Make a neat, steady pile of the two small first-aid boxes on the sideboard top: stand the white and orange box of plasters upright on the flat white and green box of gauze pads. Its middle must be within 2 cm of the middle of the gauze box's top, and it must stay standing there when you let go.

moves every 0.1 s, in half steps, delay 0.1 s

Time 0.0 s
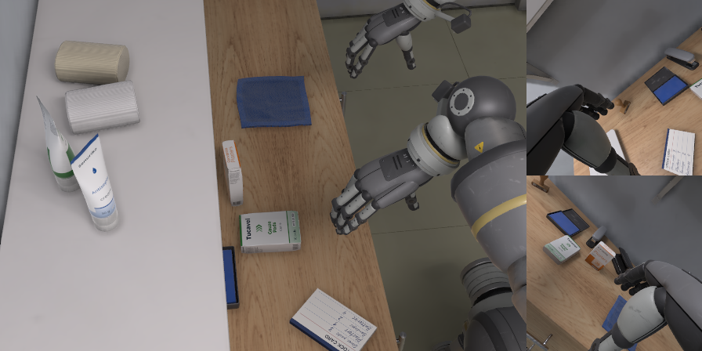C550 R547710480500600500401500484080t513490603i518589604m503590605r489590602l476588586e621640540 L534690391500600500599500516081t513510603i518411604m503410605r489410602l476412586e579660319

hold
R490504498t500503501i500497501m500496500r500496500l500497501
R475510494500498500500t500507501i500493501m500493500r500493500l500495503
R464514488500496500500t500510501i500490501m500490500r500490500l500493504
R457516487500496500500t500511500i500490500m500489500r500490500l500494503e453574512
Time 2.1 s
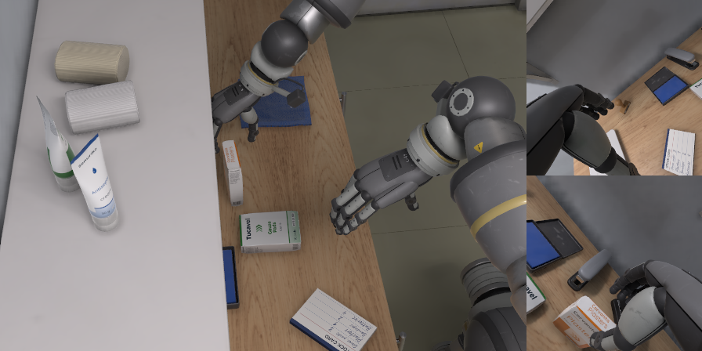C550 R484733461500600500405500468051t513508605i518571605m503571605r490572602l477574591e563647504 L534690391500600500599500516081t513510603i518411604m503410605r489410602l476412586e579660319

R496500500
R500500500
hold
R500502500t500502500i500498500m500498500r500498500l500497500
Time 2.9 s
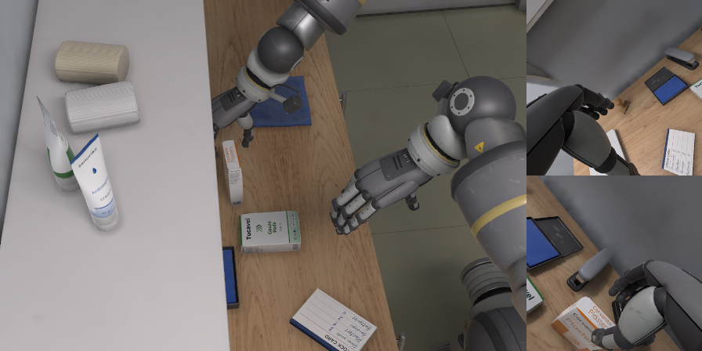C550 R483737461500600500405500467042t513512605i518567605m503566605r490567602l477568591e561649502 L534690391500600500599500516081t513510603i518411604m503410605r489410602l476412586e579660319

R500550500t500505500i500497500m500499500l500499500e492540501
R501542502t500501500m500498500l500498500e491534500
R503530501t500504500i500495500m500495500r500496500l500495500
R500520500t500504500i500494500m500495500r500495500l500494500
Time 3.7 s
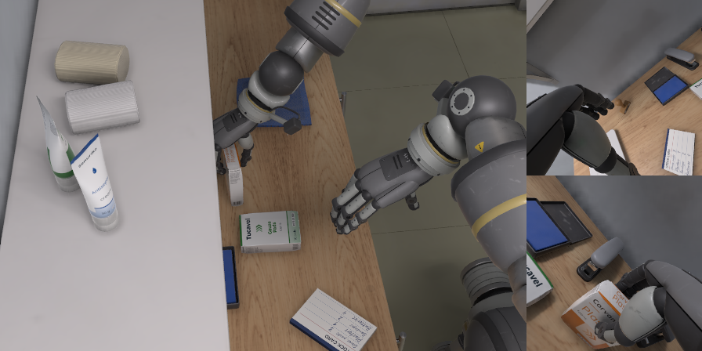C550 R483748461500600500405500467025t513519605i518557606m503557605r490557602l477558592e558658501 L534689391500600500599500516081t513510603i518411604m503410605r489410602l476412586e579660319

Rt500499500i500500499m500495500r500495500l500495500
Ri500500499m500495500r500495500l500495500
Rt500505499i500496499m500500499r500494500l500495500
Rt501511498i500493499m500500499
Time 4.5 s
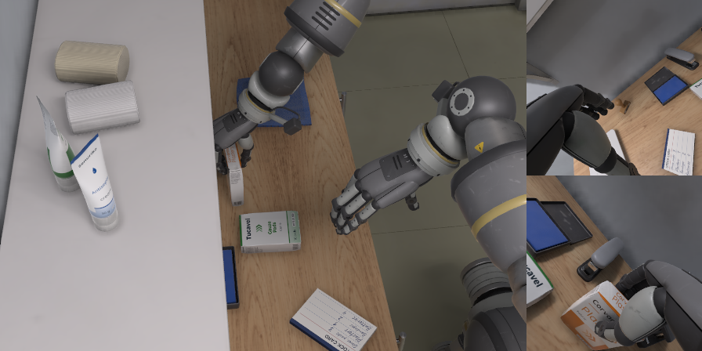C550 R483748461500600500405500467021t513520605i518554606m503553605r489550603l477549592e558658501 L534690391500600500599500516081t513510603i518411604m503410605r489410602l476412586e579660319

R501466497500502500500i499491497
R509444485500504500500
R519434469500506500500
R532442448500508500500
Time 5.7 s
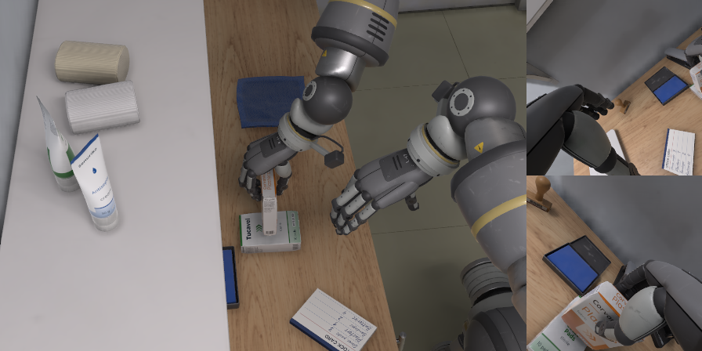C550 R499737436500600500402500480020t513520605i517553605m503552605r489550603l477549592e558650497 L534690391500600500599500516081t513510603i518411604m503410605r489410602l476412586e579660319

hold
hold
hold
R501506502498498501500
R501512502
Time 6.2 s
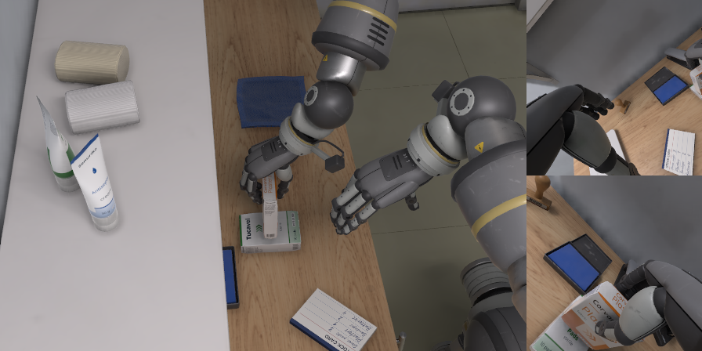C550 R499738435500600500402500481020t513520605i517553605m503552605r489550603l477549592e558651496 L534690391500600500599500516081t513510603i518411604m503410605r489410602l476412586e579660319

R501514502500498500500t499513497m500499500r501496498
R498514501500498500500
R498514501
R501512502i500492498r500498499
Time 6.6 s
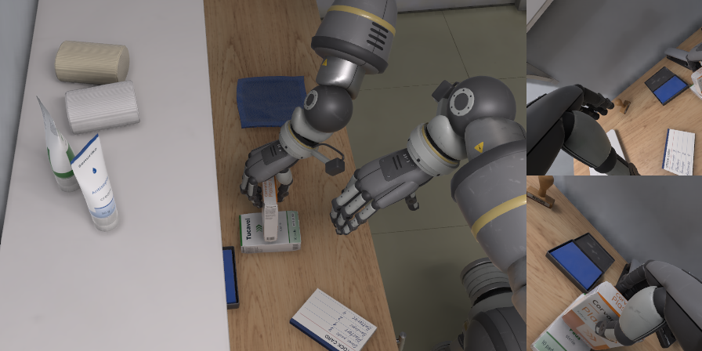C550 R499741435500600500402500479020t513520605i517553605m503553605r490549602l477549592e557653496 L534690391500600500599500516081t513510603i518411604m503410605r489410602l476412586e579660319

R501508502
R500504500
R500504500
hold
hold
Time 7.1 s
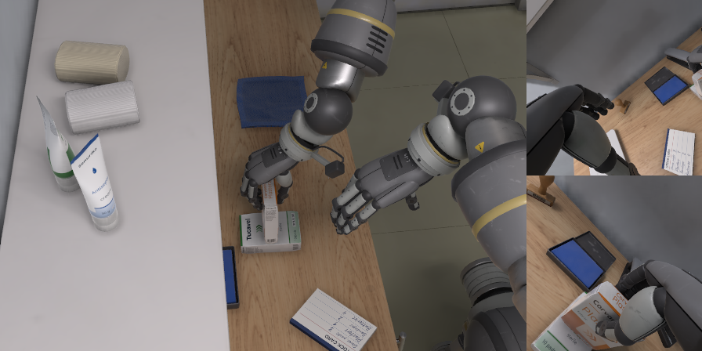C550 R499742436500600500402500479020t512520605i518553606m503553605r489550602l477549592e557654496 L534690391500600500599500516081t513510603i518411604m503410605r489410602l476412586e579660319

R500502500t500507499i500496499r500499500
Rt500501500i500500501m500499500r500500501
Rt500499500i500501500m500501500r500501500l500501500
hold
Rt500499500i500501499m500502500r500501499l500502500
R500498500i500501500m500502500r500502500l500502500
R500484500t500495500i500506500m500505500r500505500l500506500
R500464500t500494500i500510500m500509500r500510500l500509500
R501438502t500492499i500511499m500512500r500514500l500514500
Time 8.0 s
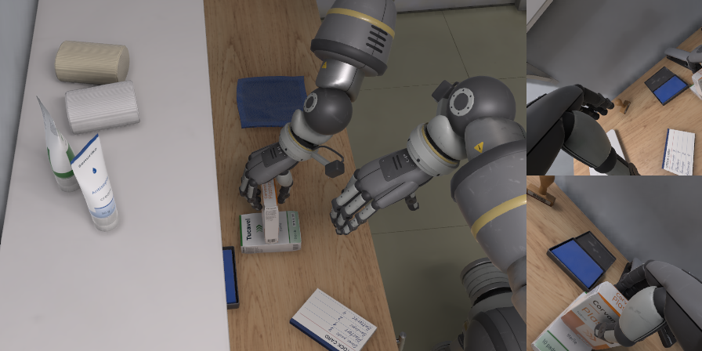C550 R499741436500600500402500479027t512517605i518557606m503556605r489553602l477552592e557653496 L534690391500600500599500516081t513510603i518411604m503410605r489410602l476412586e579660319

R507422501500498500500t500491500i500511500m500512500l499517500
R524422505t500490500i500510500m500511500r500513500l500516500
R539436509t500490500i500510500m500511500r500513500l501513498
R539456509t500489500i500510500m500511500r500513500l501510497
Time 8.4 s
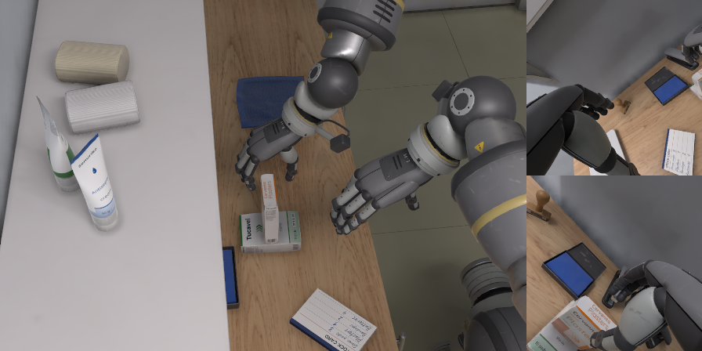C550 R501726436500600499402499478052t512506605i518571606m503570605r489568603l476572592e562644500 L534689391500600500599500516081t513510603i518411604m503410605r489410602l476412586e579660319

R529476507t501489499i500511500m500511500r500512499l500509496
R514490502t501490499i500509500m500511500r501510499l500508496
R504498500i500508499m500509500r501508500l500506497
Rr500506500
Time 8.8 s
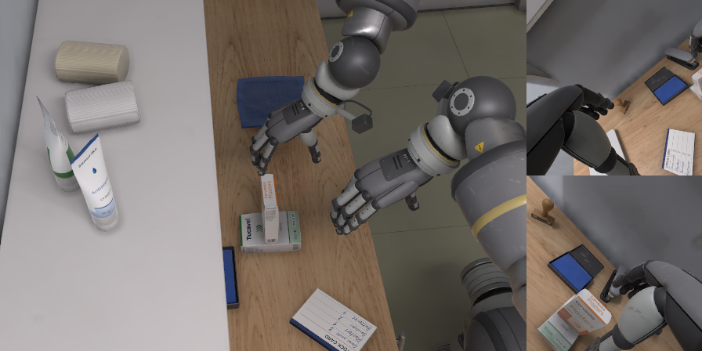C550 R507720438500600500402500478079t513493604i518585606m503584606r489585602l477583588e566639504 L534690391500600500599500516081t513510603i518411604m503410605r489410602l476412586e579660319

Rr500503500
hold
hold
hold
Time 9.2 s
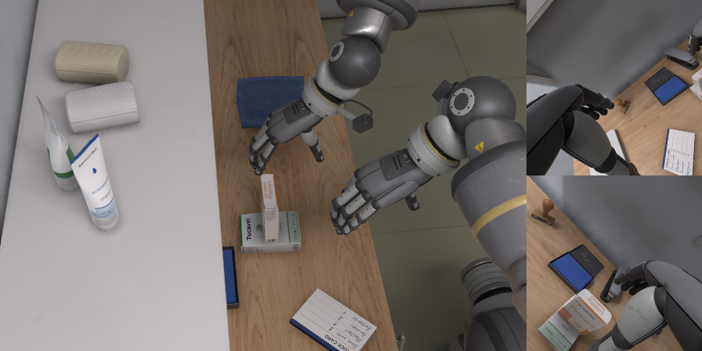C550 R507720438500600500402500478080t513490603i518589604m503589606r490590602l477588586e566639504 L534690391500600500599500516081t513510603i518411604m503410605r489410602l476412586e579660319

hold
hold
hold
hold
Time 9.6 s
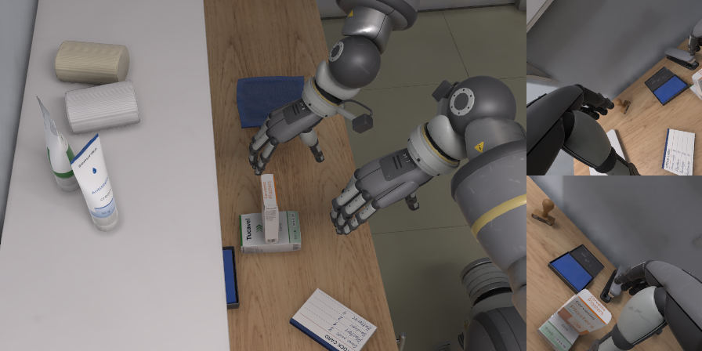C550 R507720438500600500402500478080t513490603i518589604m503590606r490590602l477588586e566639504 L534690391500600500599500516081t513510603i518411604m503410605r489410602l476412586e579660319

hold
hold
hold
hold
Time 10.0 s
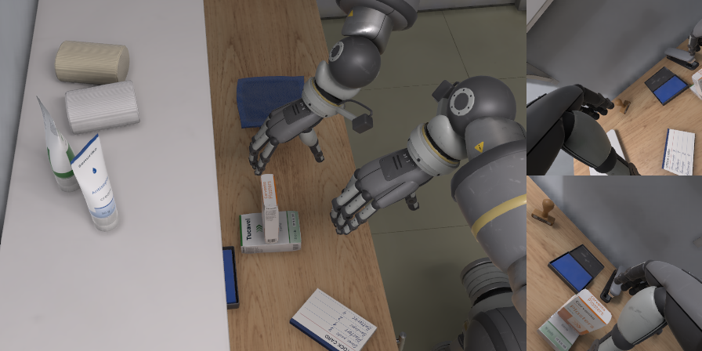C550 R507720438500600500402500478080t513490603i518589604m503590606r490590602l477588586e566639504 L534690391500600500599500516081t513510603i518411604m503410605r489410602l476412586e579660319

done
